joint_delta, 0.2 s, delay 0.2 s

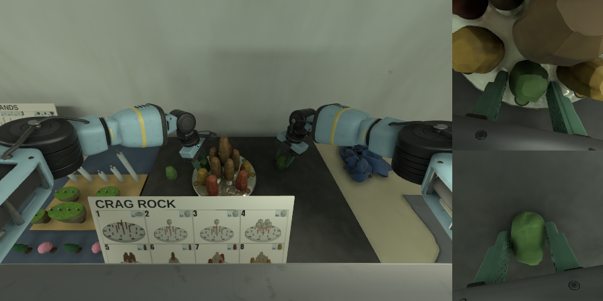R joints 99 27 -112 57 -71 69 80, 584 -245 31, -7 12 -99, -81 -58 -1, 41. L joints 99 21 -106 69 106 -66 -65, 545 96 53, -9 -23 -97, -95 32 1, 47. Torso joints 491. Base. Head 0 46. Camera 128 0 566, 70 0 -72, 0 -100 0

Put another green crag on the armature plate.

R536494481533515504526490 L539522495537519487532500 B500500500
